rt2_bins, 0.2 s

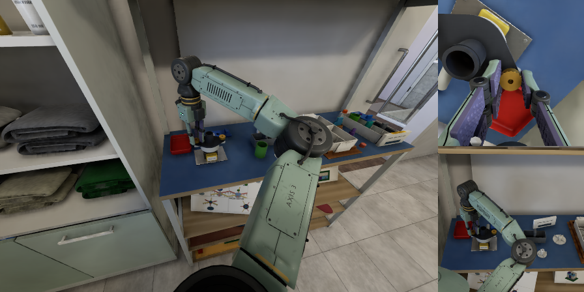R 719 106 102, 0 0 -100, -75 66 0, 23. Camera 242 2 450, 78 2 -63, 3 -100 0

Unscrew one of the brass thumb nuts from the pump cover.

0 128 128 128 128 128 128 174
